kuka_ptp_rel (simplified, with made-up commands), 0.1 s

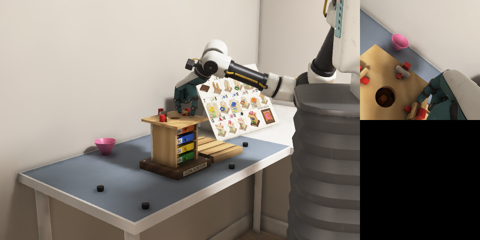R joints 9 29 104 10 -80 34, 476 -421 186, 0 0 -100, 87 -49 0, 23, tips 15 21 125, 15 74 126, 6 43 74, -10 40 66, -22 40 60. Torso joints 443. Base. Camera 209 998 516, 19 -95 -24, -98 -20 -1

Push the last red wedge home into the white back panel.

PTP_REL {A1 0.43, A2 0.22, A3 0.63, A4 0.24, A5 -1.01, A6 0.02}
GRIP(22.9)
